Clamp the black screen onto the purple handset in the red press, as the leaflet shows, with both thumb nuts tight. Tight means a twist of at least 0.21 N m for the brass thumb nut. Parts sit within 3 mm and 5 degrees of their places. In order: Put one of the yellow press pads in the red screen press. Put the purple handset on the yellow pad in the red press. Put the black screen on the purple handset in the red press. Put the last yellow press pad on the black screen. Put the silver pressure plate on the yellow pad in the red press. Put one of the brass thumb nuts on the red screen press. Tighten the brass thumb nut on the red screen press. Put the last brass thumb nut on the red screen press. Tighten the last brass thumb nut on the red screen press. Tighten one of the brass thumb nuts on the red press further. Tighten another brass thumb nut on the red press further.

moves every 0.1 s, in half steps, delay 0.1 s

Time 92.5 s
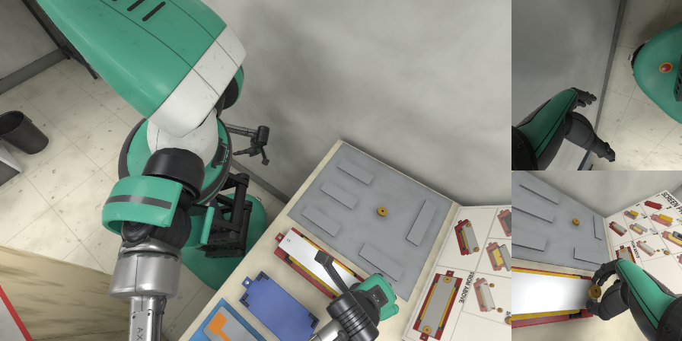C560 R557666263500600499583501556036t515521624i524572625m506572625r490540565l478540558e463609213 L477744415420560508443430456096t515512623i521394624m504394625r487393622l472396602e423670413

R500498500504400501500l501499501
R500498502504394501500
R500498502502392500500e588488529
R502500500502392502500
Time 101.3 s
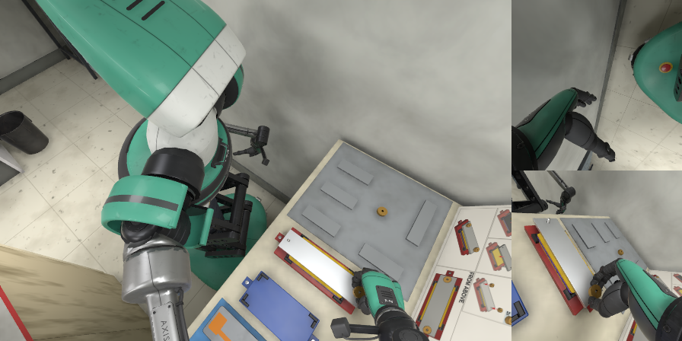C560 R557666262499600499538501593019t513529624i523562625m505564624r490540561l479540555e470607215 L477744415420560508443430456096t515512623i521394624m504394625r487393622l472396602e423670413

R500500500500594498500t505520494i499490497m500492498l500501498
R500500500500590498500t505518495r500501497l500501498
R500500502500590498500t504516495i498491497m500493497l500501498
R500500502498592500500t503514496i498492497m500493497r500501498l500501498
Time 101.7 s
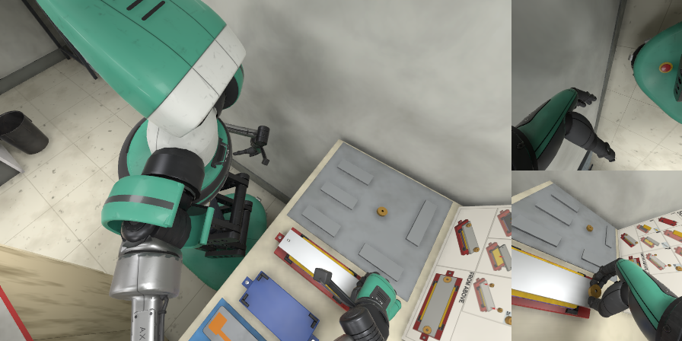C560 R557666263500600500587500549019t514529624i524562625m506564625r490541558l478541553e461609213 L477744415420560508443430456096t515512623i521394624m504394625r487393622l472396602e423670413

R500500500498596500500t503513497r500501498
R500500500498598500500l500501499
R500500500498604500500t504515495i498491497r500501499
R500500500498608500500t504516495i498490497m500492497r500502499
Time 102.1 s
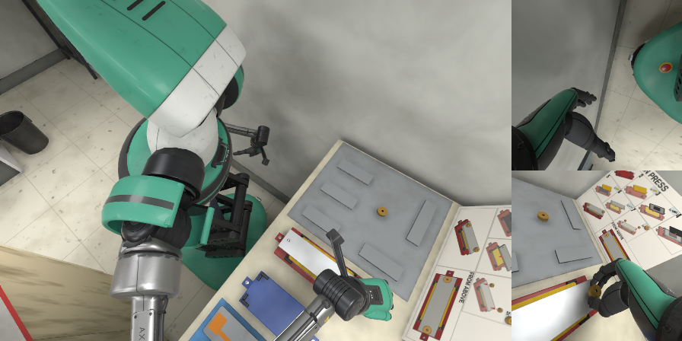C560 R557666263500600501599500484020t514529624i524563625m506565625r490542556l478542551e467608214 L477744415420560508443430456096t515512623i521394624m504394625r487393622l472396602e423670413

R500500500498610500500
R500500500498608502500t503517495i498489497m500491497e604476544
R500500500498608502500t503518494i498488496e601468551
R500500500498610502500
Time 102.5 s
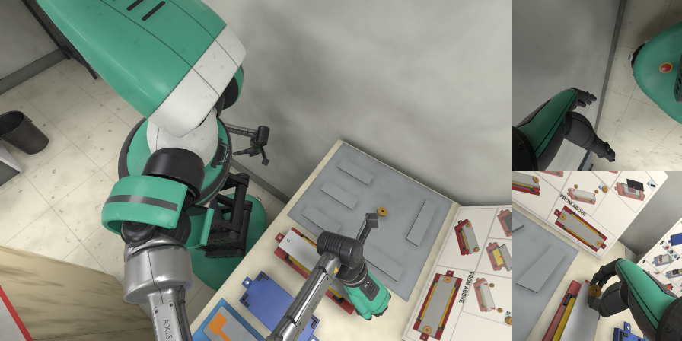C560 R558667263501600502560501420020t515529624i524563625m506564625r490543555l478542551e486603222 L477744415420560508443430456096t515512623i521394624m504394625r487393622l472396602e423671413

R498498500498610502500e585488559
R498500500497602504500e572486557
R498498500497566504500
hold
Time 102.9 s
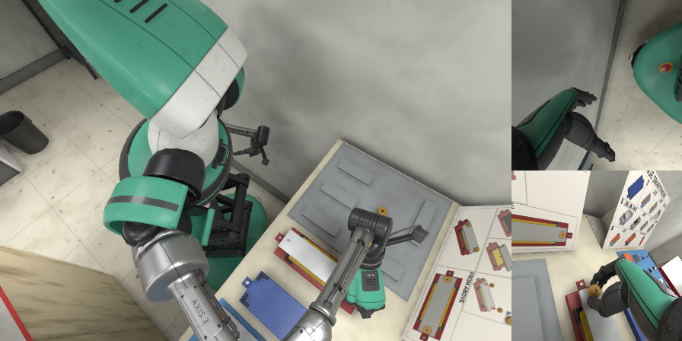C560 R558667262501600500491500400019t515529624i524563625m506564625r490543555l478542551e499601232 L477744415420560508443430456096t515512623i521394624m504394625r487393622l472396602e423671414

R498500502500504500500
hold
Rt501518495i498489497
R500498500500498502500t501514497i499492498m500495498
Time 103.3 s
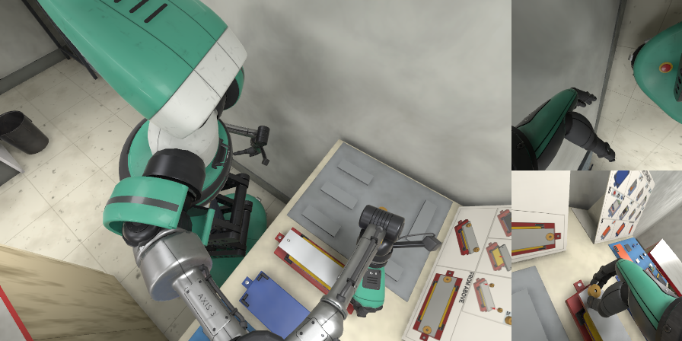C560 R558667262501600500486500401020t516529624i524563625m506564625r490543555l478542551e499601232 L477744415420560508443430456096t515512623i521394624m504394625r487393622l472396602e423671414

R500498500500484502500t500505499i500497499m500498499e494492497
R498500500500466500500t500499500i500501500m500501500
R498500500500436498500m500501500
R500500500500410500500t500498500i499502500m500502500e440496456
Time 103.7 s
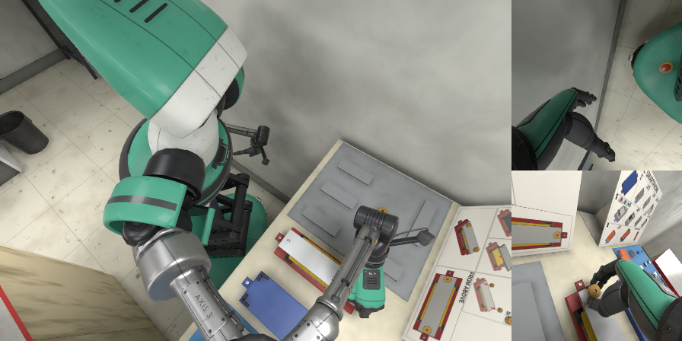C560 R558667262500600500510500401023t516527624i524565626m506565625r490543555l478542551e496600229 L477744415420560508443430456096t515512623i521394624m504394625r487393622l472396602e423671414

R500500500500396500500t500498500i500502500m500502500
R500498502500392500500t500495500i500506500m500505500r500499501l500499501
R498500502502392500500t499495500i500506500m500505500r500499502e403524447
R498500500502392500500m500504500r500498506l501498505
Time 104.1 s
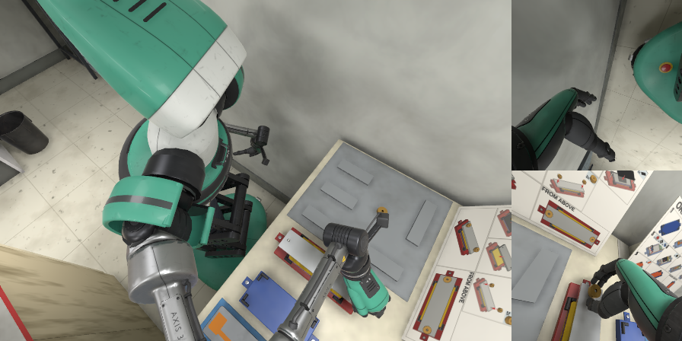C560 R557667263499600500575501434032t516523624i524570626m506570625r490543557l478541551e479602219 L477744415420560508443430456096t515512623i521394624m504394625r487393622l472396602e423670413

R500500500502392498500r500499504l501499503
R500498500502394498500m501501500r500498506l501499506
R500498500502398498500r500499505
R500498500502402498500l500499504
